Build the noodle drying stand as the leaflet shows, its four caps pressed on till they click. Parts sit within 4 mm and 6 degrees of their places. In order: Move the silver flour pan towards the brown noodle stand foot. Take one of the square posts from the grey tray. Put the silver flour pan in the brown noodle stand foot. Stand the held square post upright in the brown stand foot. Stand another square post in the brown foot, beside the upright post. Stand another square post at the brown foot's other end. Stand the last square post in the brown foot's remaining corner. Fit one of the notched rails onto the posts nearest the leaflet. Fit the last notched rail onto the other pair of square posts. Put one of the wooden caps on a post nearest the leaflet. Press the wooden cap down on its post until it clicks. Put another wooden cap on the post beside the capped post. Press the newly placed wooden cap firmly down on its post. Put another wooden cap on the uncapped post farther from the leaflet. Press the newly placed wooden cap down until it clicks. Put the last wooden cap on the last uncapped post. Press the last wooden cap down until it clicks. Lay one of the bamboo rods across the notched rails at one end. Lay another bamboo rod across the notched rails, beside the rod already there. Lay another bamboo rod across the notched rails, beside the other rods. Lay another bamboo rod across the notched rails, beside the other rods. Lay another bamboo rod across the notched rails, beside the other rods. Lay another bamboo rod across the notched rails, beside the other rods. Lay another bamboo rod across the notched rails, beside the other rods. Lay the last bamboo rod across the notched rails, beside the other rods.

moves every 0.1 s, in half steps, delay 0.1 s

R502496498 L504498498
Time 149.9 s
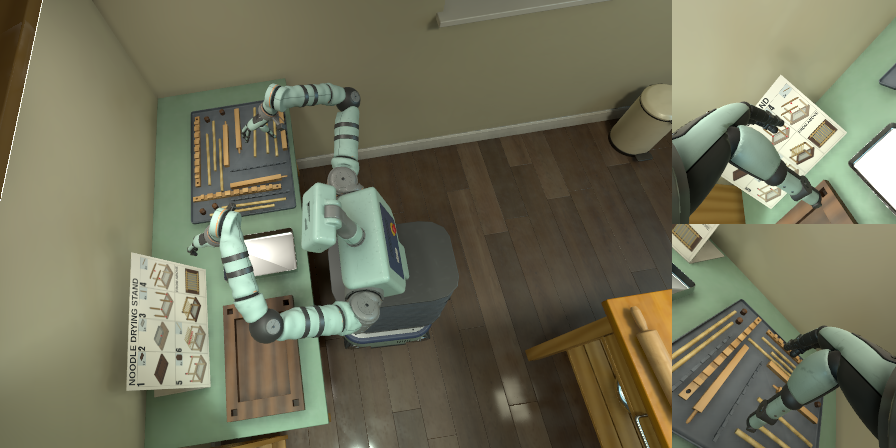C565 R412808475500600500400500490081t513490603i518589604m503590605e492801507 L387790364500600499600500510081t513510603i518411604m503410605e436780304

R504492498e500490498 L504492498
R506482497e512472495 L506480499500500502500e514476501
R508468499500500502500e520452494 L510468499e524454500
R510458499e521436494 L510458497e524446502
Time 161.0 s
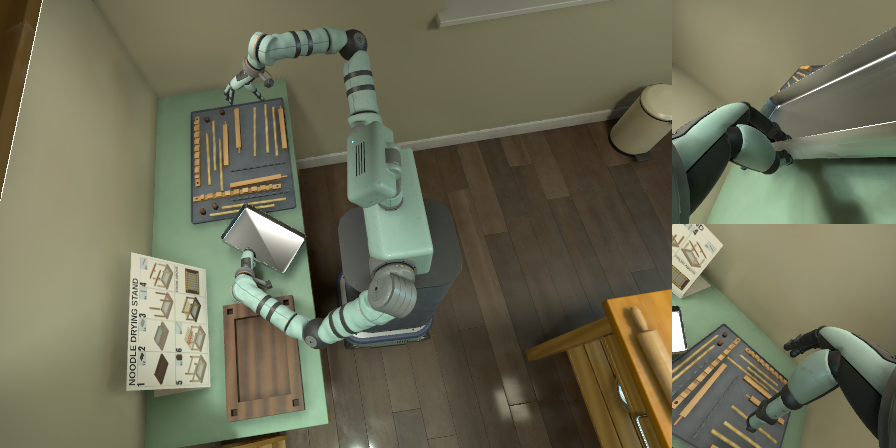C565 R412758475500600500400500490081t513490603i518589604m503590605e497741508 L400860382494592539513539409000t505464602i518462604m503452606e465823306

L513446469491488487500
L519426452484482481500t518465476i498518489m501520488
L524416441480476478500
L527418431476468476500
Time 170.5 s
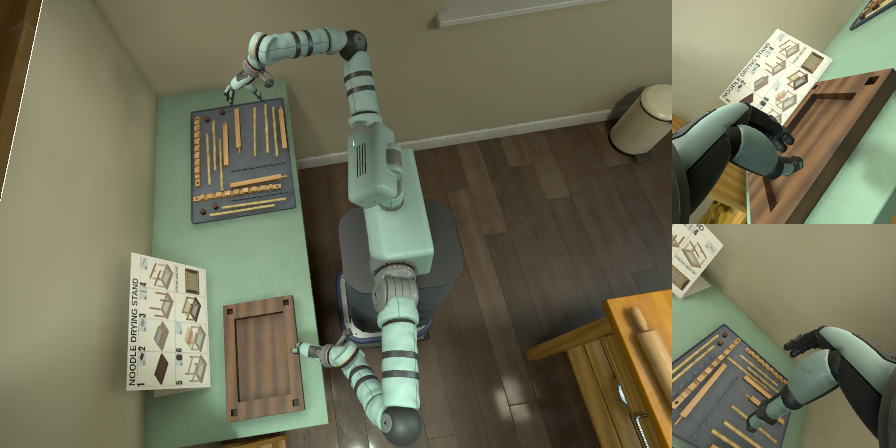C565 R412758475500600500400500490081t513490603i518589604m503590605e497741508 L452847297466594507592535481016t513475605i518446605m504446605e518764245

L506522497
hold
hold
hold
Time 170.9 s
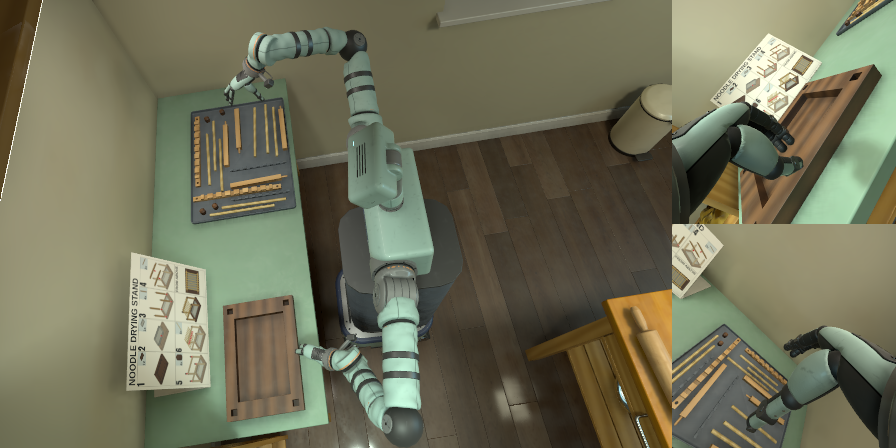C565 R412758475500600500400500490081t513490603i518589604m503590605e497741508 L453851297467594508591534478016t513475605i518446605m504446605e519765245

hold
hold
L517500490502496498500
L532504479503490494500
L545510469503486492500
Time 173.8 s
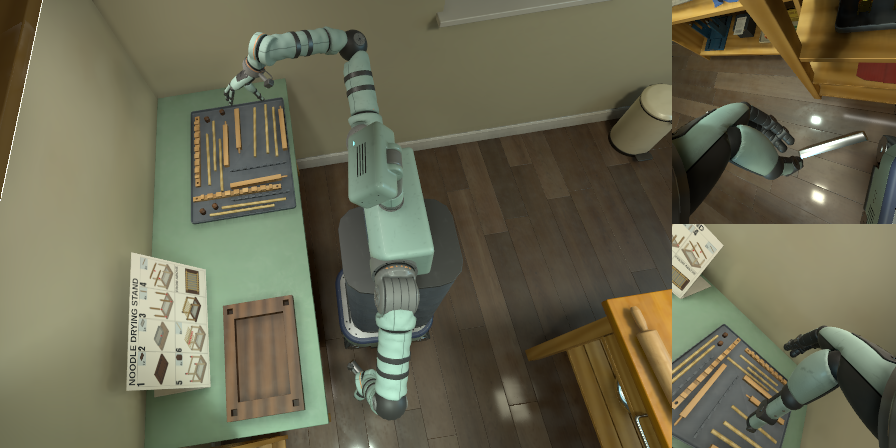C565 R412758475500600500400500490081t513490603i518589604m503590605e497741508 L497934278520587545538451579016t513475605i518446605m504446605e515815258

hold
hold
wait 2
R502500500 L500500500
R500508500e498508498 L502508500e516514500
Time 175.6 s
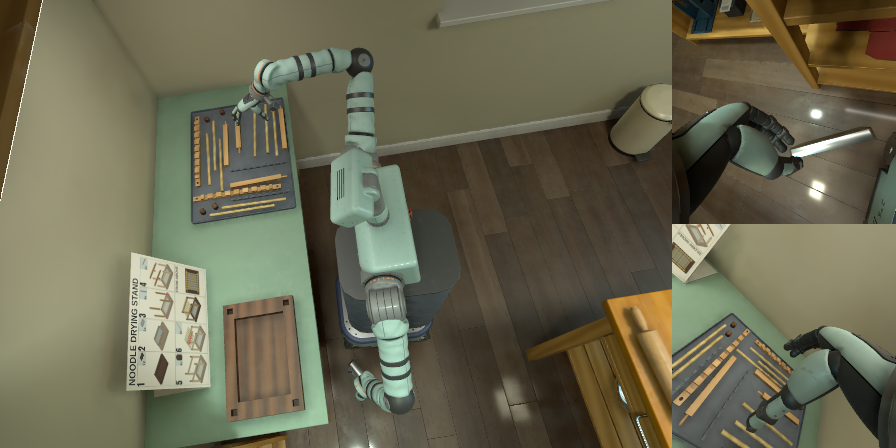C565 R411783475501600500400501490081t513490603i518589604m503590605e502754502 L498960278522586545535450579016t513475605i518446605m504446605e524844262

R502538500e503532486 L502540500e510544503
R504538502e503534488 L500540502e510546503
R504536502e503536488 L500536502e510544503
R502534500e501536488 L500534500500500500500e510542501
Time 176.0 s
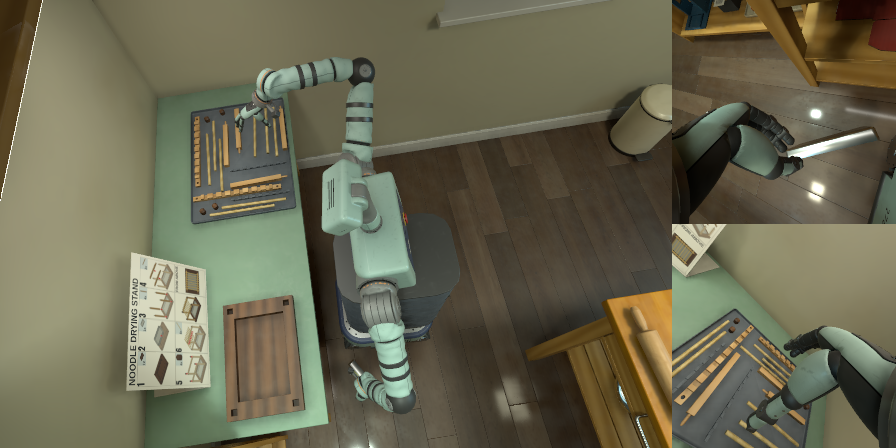C565 R411792475501600500400501490081t513490603i518589604m503590605e503761499 L498970278522586545535450579016t513475605i518446605m504446605e526853262

R502536500e499538488 L502538498e510544503
R504536500e501540488 L500538500e511544505
R504534502e501540488 L500536500e513542505
R504532502e501542488 L498534500500500502500e513542507
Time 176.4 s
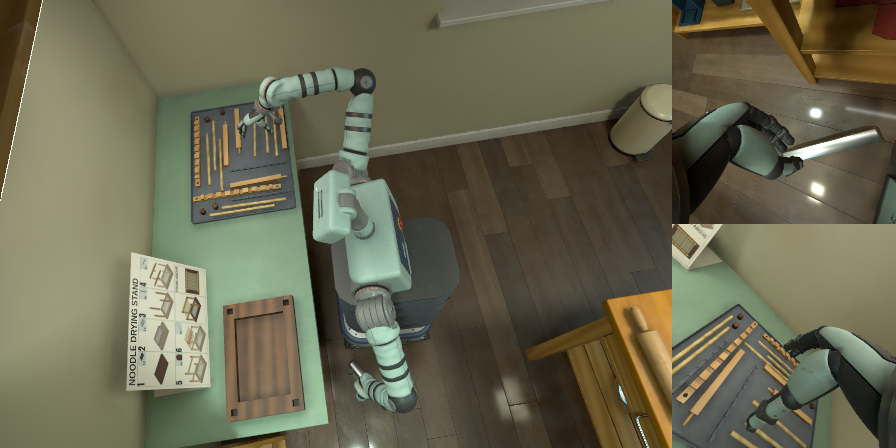C565 R411801475501600500400501490081t513490603i518589604m503590605e504769496 L498978278522586545535450579016t513475605i518446605m504446605e528863263

R506528499e501544488 L498530500e517540506
R506520501e501544486 L498524500e519536504
R506510501e501530490 L498514500500500502500e521526508
R506500501500500502500 L498502500e517512512
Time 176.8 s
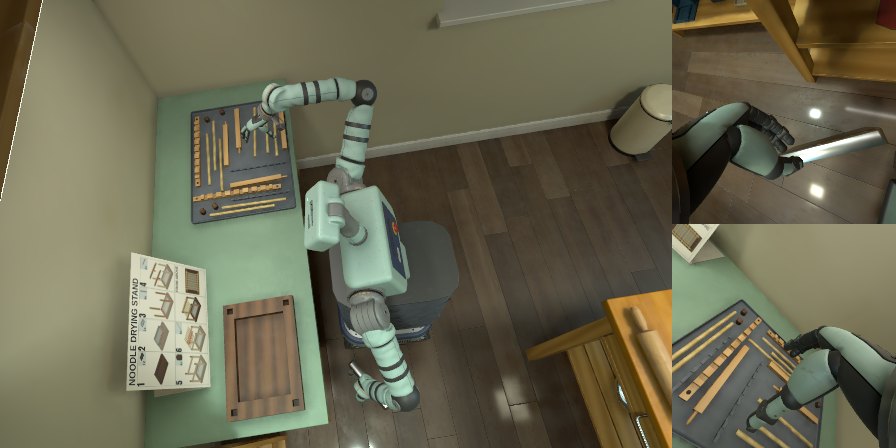C565 R412808475501600500400501490081t513490603i518589604m503590605e505779493 L497985278522586545535450579016t513475605i518446605m504446605e531871264

R506494501
hold
hold
hold
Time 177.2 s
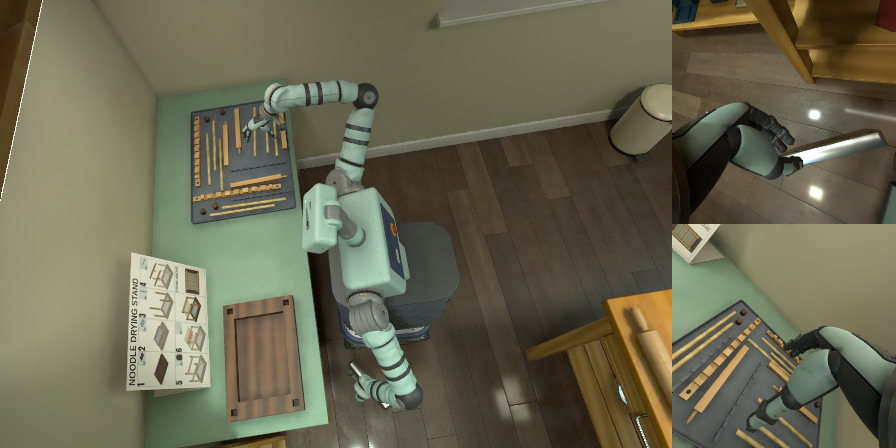C565 R413807475499600500400499490081t513490603i518589604m503590605e506781492 L497985278521587546536450579016t513475605i518446605m504446605e534873266

R498502500 L502502500
R498514500500500498500e492514499 L504512500e514518515
R498532498e487534495 L506526501e525540528
R496546498502500498500e484560502 L506540501500500498500e523552530
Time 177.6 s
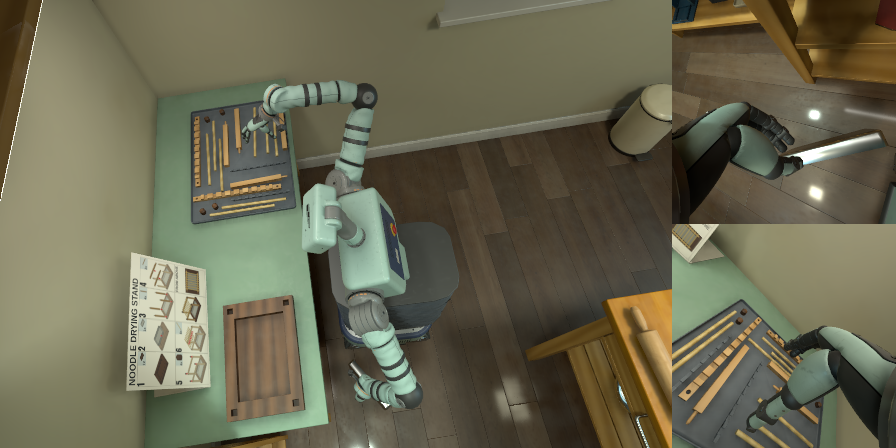C565 R412809475500600500400500490081t513490603i518589604m503590605e505782492 L497987278521586546535450579016t513475605i518446605m504446605e535874267

R496552500e483576512 L504550500e517560532
R498550500e483582516 L504550500e513558531
R502540502e481578514 L502542500e510550523
R504532502e481574510 L500536500e508544519
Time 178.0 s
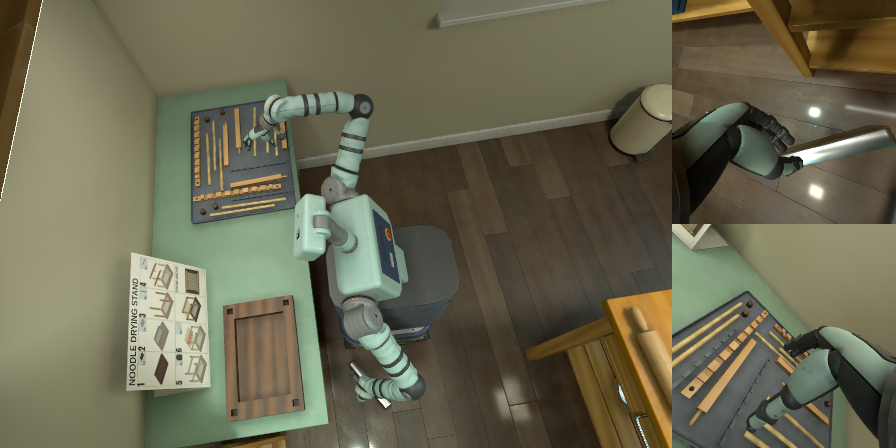C565 R411821475501600500400501490081t513490603i518589604m503590605e502797494 L498998278522586546535449579016t513475605i518446605m504446605e539887274

R506532499e481576510 L500534500e510544521
R506530499e479576510 L496532500e511544525
R508516501498500500500e480568504 L494520499498500502500e515538525
R510498501498500502500e490536501 L496506498498500504500e514522523
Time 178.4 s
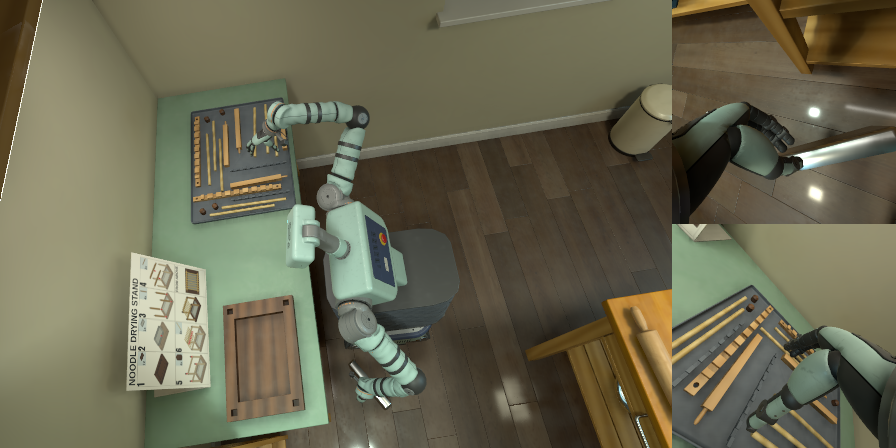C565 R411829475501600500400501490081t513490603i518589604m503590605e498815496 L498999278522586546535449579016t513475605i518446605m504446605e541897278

L498498500e508508515
hold
hold
hold
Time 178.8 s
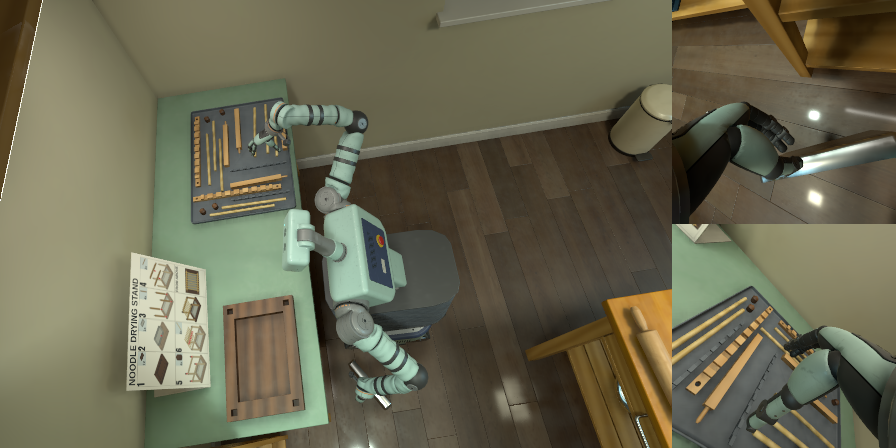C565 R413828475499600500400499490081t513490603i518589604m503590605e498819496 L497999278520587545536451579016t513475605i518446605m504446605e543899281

L502506504498504500500t500504500i500496500m500496500
L507510507496508502500t500509500i500491500m500491500
L511514509493512507500t500515500i500486500m500486500
L513518511491516509500t500516500i500485500m500485500
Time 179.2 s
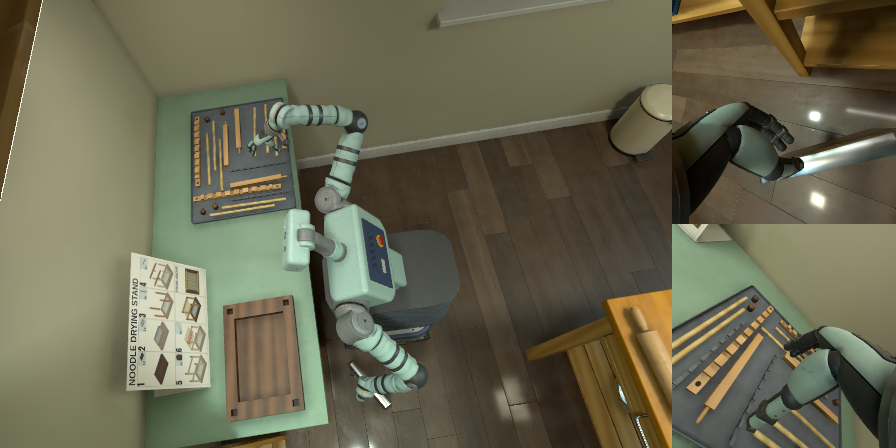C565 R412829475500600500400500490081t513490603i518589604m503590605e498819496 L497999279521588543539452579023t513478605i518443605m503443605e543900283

L516526515487524509500i500489500m500489500
L518534516483528512500
L518538518481530514500
L516536519483530514500
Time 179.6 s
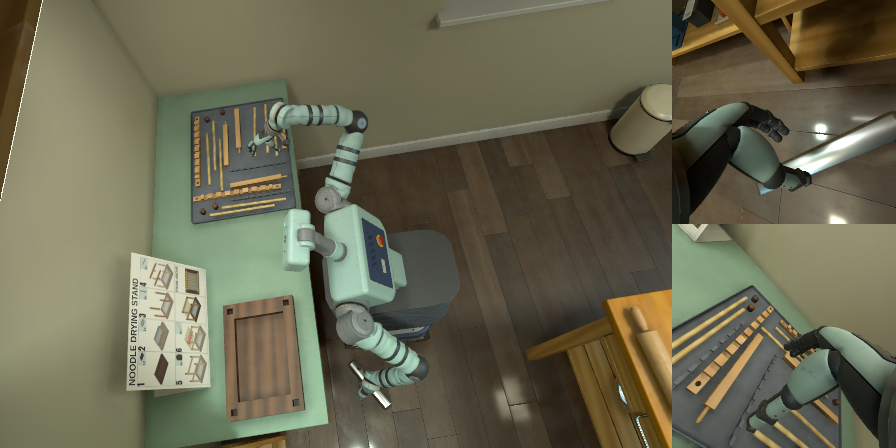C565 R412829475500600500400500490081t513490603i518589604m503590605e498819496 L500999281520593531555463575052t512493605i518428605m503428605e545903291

L514530515487524509500
L511524511489518507500
L509518507491514507500
L507512505494510505500
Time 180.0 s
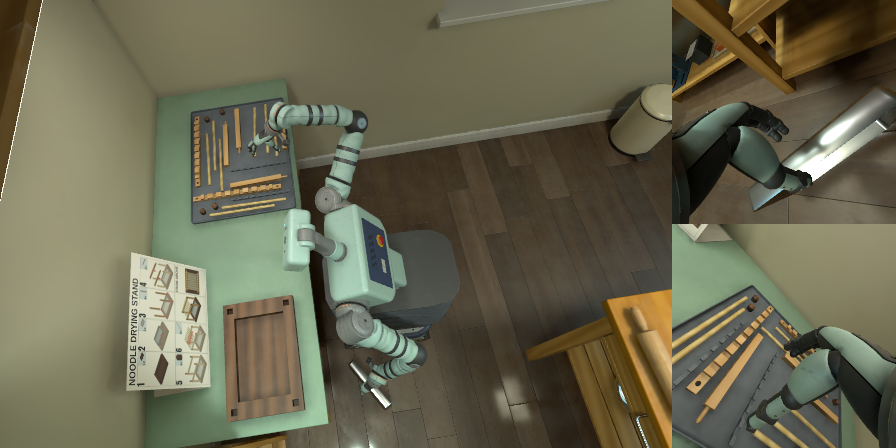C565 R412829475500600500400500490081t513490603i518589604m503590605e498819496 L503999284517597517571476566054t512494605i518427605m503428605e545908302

L504506502
L502502500498502500500
hold
L500498500
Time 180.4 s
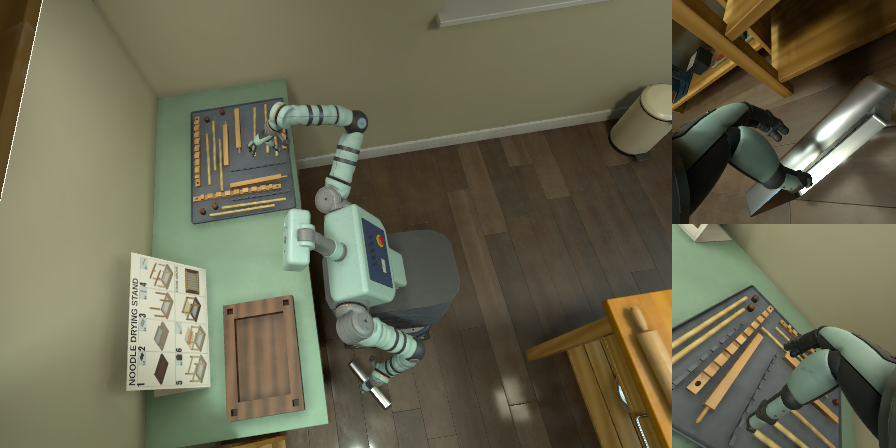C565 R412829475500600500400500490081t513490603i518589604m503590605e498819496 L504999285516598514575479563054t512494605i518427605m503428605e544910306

hold
hold
L498504498
L498512496500498502500
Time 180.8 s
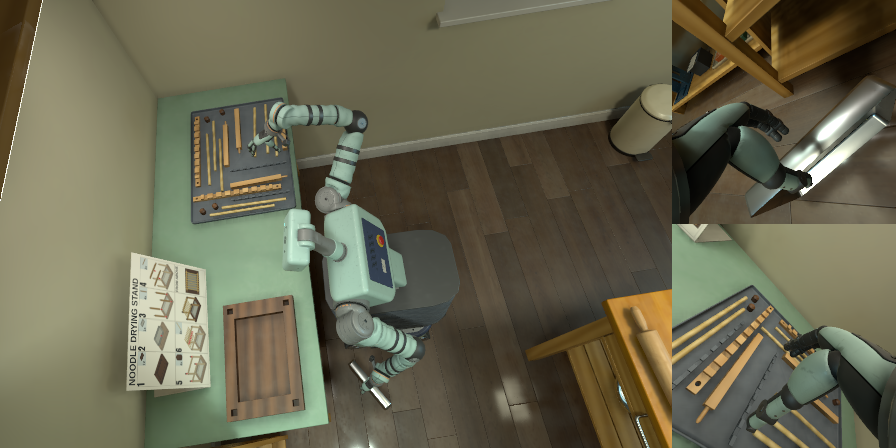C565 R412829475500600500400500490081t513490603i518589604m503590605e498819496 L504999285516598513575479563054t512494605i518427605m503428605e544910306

L498520496
L500526498
L500528500
L500526500
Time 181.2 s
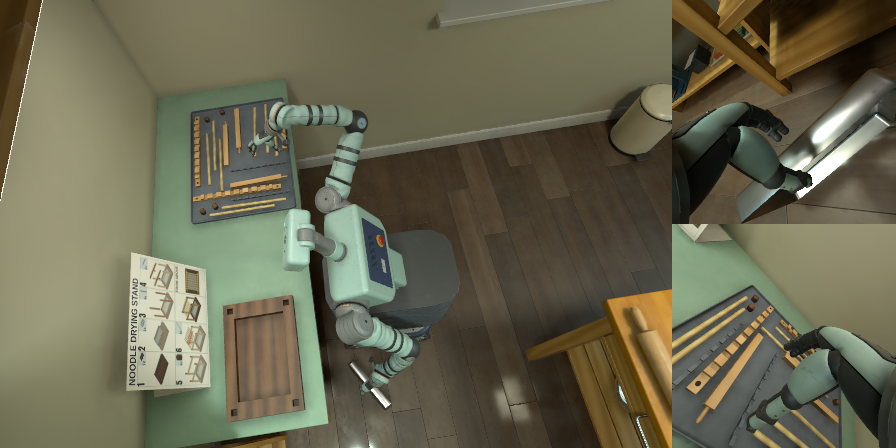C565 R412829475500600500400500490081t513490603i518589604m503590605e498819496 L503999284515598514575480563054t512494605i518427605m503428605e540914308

L502524500
L502520500
L500514500
L500508500
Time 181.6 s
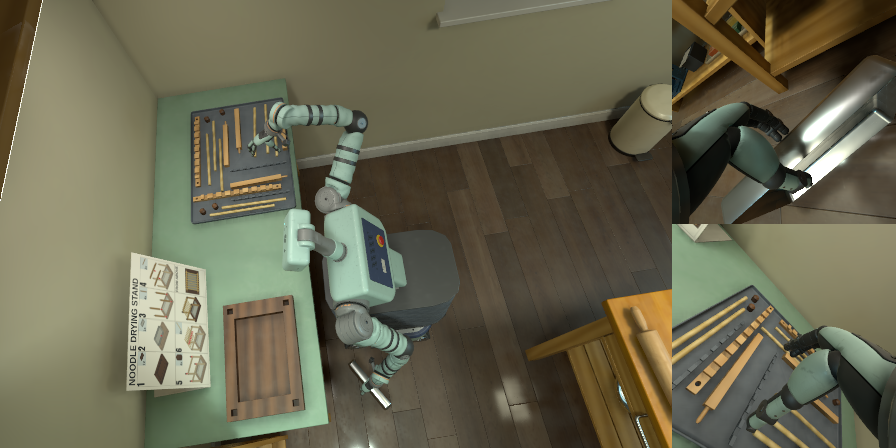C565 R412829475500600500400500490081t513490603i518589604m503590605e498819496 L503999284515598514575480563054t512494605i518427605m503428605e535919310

hold
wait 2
Lt502489500i500513500m500510500
hold
hold
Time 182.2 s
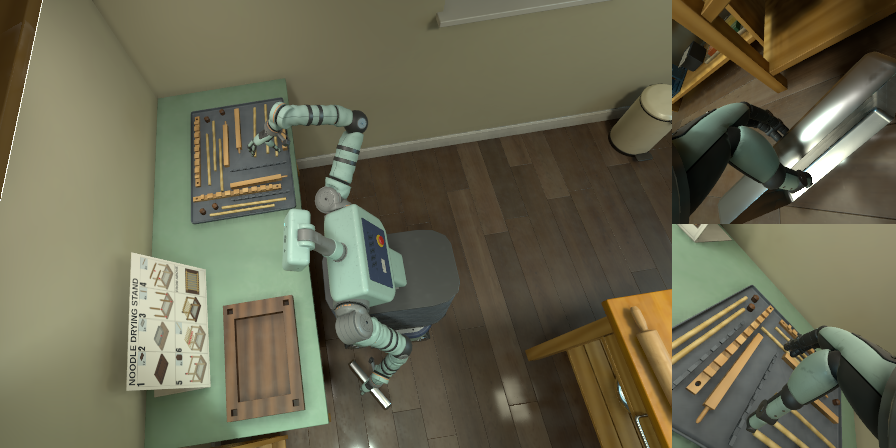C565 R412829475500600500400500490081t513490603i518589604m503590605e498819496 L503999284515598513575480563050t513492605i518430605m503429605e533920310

hold
Lt500496500i500504500
Lt500494499i500506499
Lt500493499i500508499
Lt501492499i500509499
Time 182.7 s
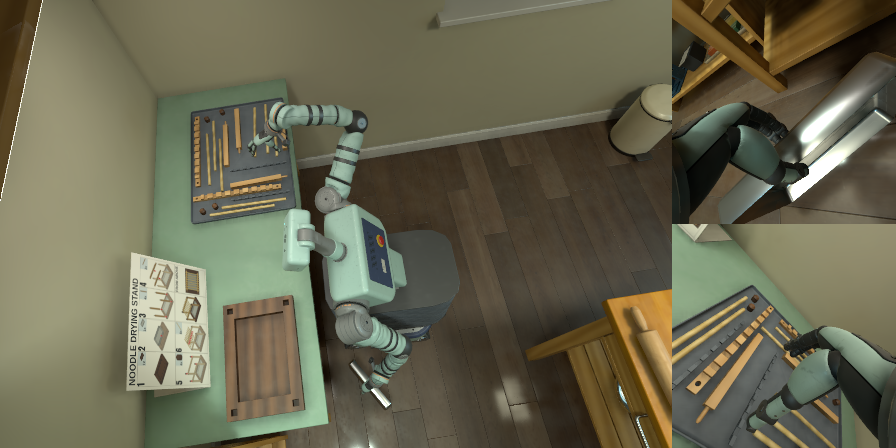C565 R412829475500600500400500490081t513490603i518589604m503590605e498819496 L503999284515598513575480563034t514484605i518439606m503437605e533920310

Lt501491498i499510498
Li499510498
hold
hold
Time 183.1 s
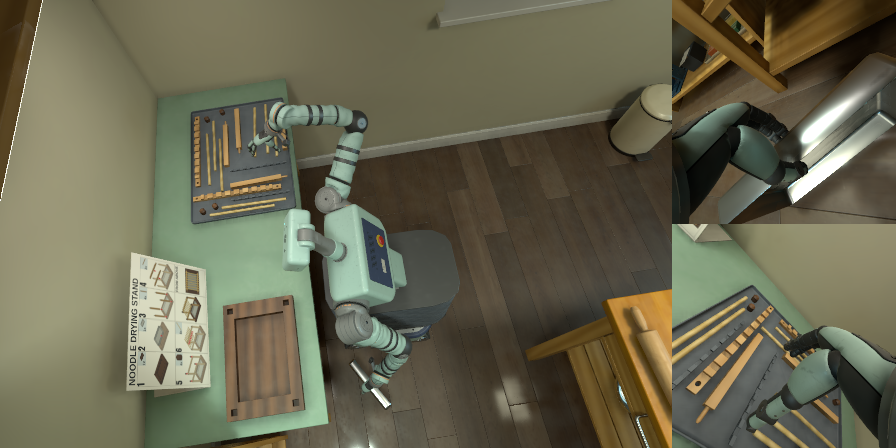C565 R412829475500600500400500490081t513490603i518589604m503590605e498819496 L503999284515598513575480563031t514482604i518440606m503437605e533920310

L500496500
L500494500t499505501i501496500
L500490500t498509502i501492500
L500486500t497512502i501491500
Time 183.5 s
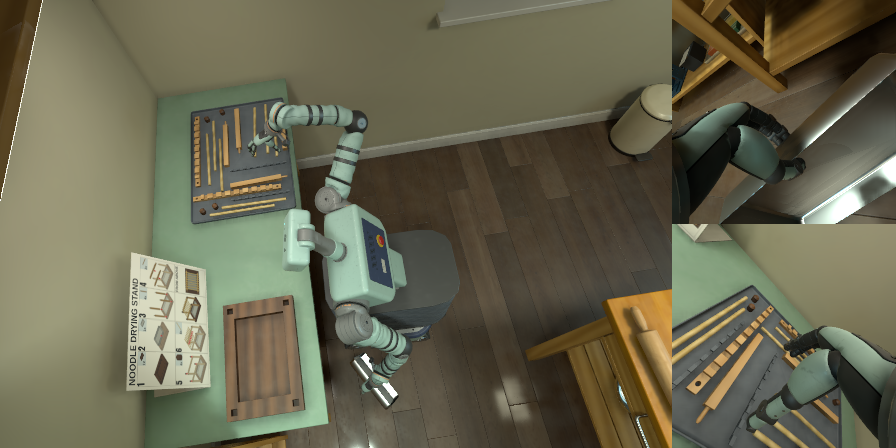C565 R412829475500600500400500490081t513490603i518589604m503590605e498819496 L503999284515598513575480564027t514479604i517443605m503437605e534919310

L502482498t497510501i501494499
L501478494t499500500i500501500
L501472492t501494499i499504500
L503466490i499505500
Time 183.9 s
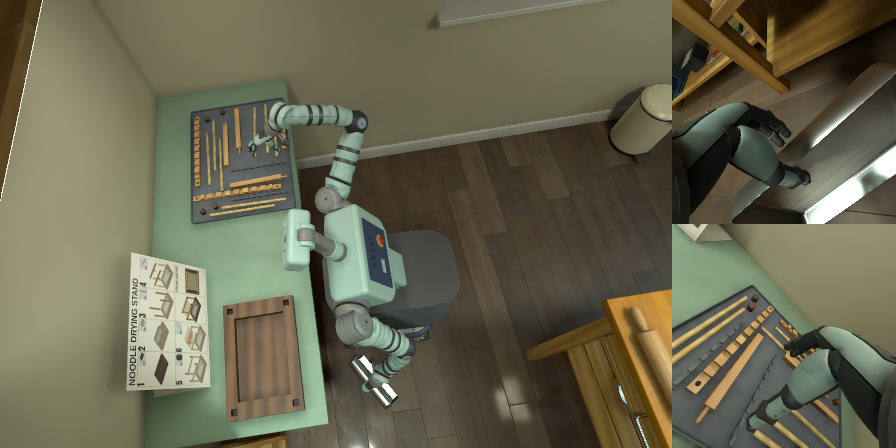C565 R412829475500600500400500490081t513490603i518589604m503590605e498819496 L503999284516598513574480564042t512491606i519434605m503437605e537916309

L505464487t501495499
L505464485i500502500
L505468485
L505472487
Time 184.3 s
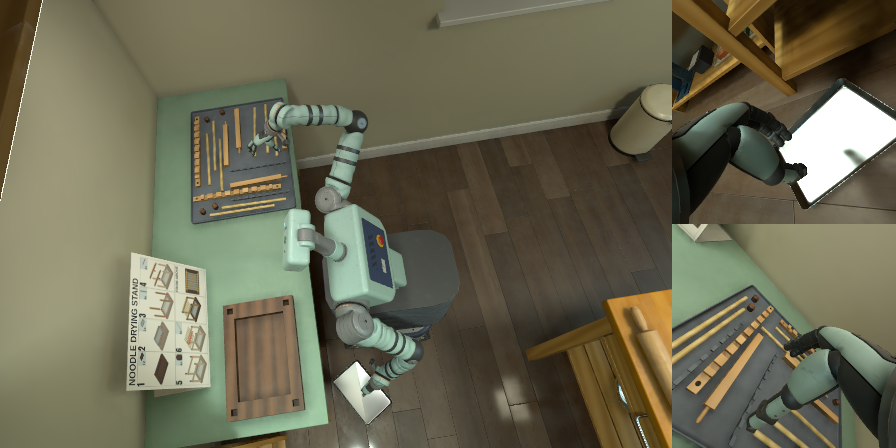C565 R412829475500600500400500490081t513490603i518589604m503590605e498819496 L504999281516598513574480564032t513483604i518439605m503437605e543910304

L501482492
hold
hold
R502496500 L500498500
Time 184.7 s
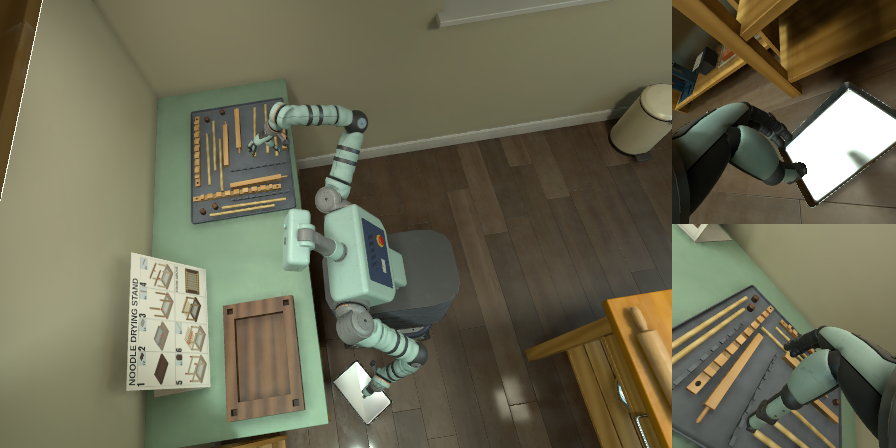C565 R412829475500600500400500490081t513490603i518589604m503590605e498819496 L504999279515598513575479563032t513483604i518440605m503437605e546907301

R506486499e502488500 L498490500e500494498
R508472499500500502500e510468499 L496478498e500484500
R508458501e516444498 L494466499500500502500e503474506
R508450501e516430496 L496454500e505464508
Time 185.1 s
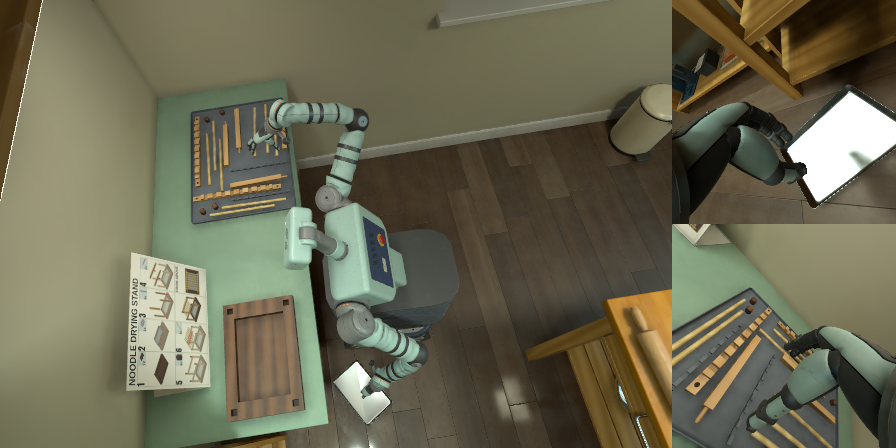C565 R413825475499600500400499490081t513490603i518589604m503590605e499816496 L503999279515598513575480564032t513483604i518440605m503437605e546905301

R506442499500500502500e514424495 L498446500500500502500e511456505
R502446498e510430499 L500448500e510458503
R502456498e506438503 L502456500e506462503
R502460500e507442505 L502460500e502464504
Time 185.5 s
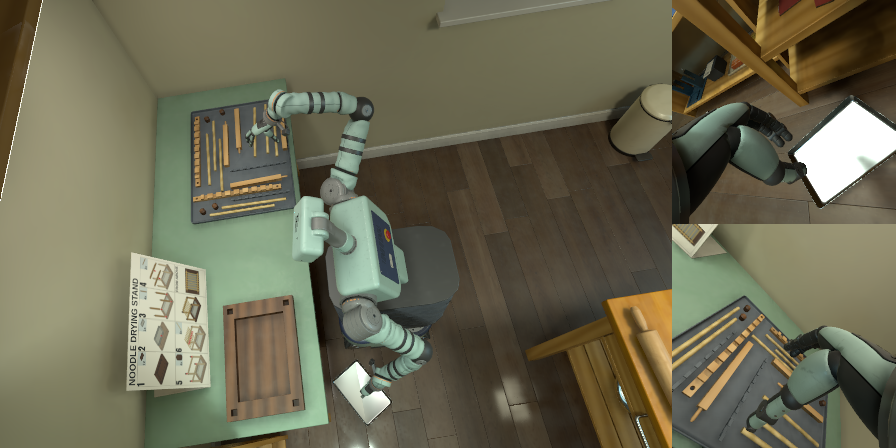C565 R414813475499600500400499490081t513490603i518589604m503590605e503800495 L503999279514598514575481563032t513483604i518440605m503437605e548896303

R500458500e505440506 L500460500e502464504
R500458500e505442506 L502460500e502464502
R502460500e503444506 L502460500e502464502
R502462498e503446506 L502462500e500464504
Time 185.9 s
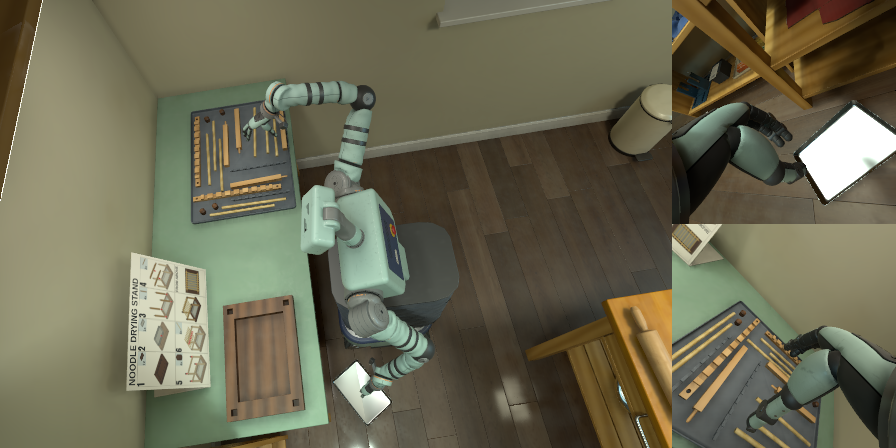C565 R414804475499600500400499490081t513490603i518589604m503590605e504787496 L503997279514598514575481563032t513483604i518440605m503437605e549888303

R500462498500500500500e501446506 L502460500500500498500e500464504
R500460498e499444506 L504458500e502462504
R498460498e498444504 L506458499e503462506
R498466498500500500500e498446504 L506464499e499466506
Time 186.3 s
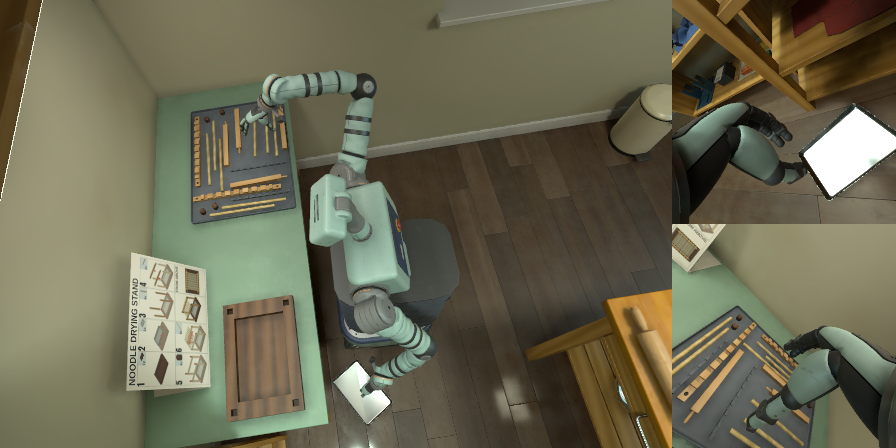C565 R413796475499600500400499490081t513490603i518589604m503590605e504775497 L503988279514598513575480563032t513483604i518440605m503437605e550880304

R498476500e499452506 L506476501500500498500e491472507
R498490500500500500500e498470502 L504488502e493486507
R498498498e498490498 Le498498504
R500498498500500500500
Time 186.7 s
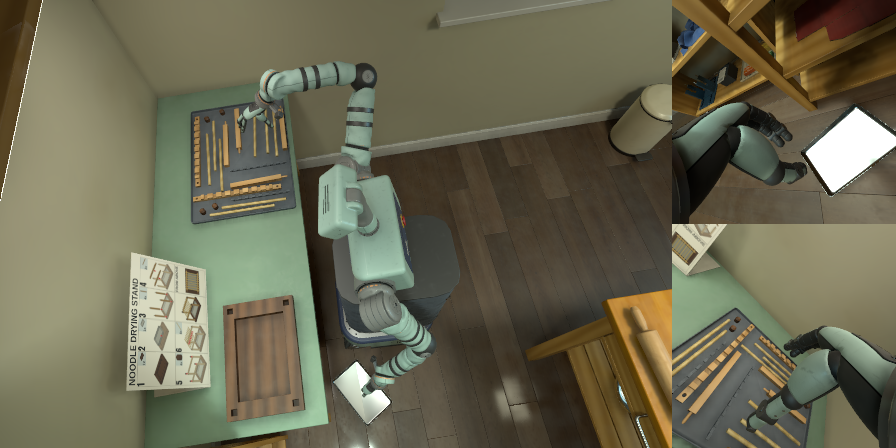C565 R412793475500600500400500490081t513490603i518589604m503590605e504765498 L504984279515598513575480563032t513483604i518440605m503437605e548874306

L500496498
hold
Rt500501500i500499500m500499500
R495510509502500500500t500506501i500494501m500493500e489512511
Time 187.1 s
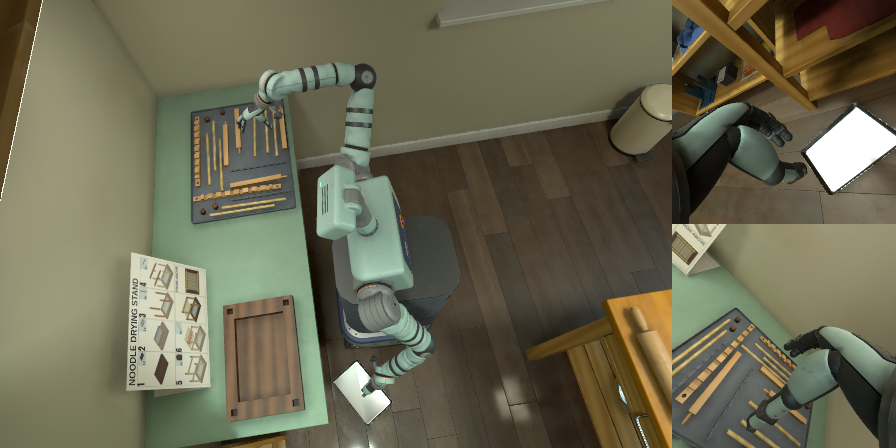C565 R412793475500600500400500490081t513490603i518589604m503590605e504765498 L504984279515598513575480563032t513483604i518440605m503437605e549874306

R480532520506500501500t500511501i500489501m500488500e478524520
R467552531510498501500t500515501i500486501m500488500
R460566540512498501500t500513500i500488500m500488500
R456572545512500503500t500512500i500489500m500488500
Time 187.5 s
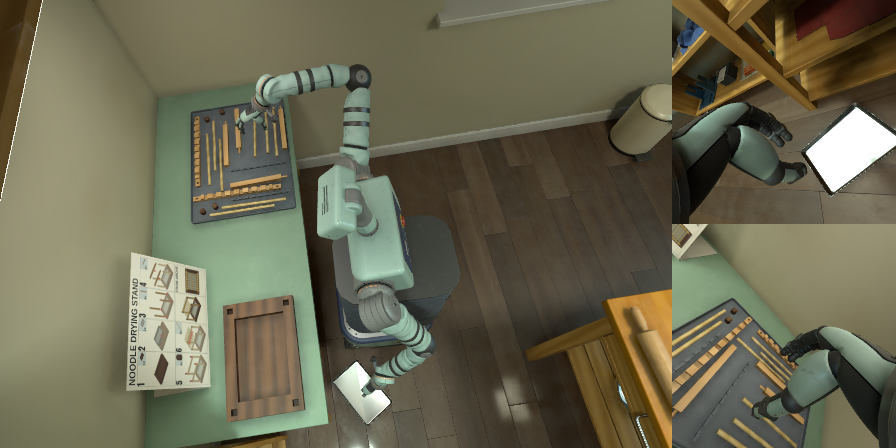C565 R406803481500600505401501489062t513502605i518576606m503578605e500769501 L504984279515598513575480563032t513483604i518440605m503437605e549874306

R454576547512500503500t500512500i500489500m500488500
R452580547514498503500t500506500i500490500m500489500
R453582549515498505500t500504500i500495500m500495500
R451582549515498505500t500503500i500497500m500496500
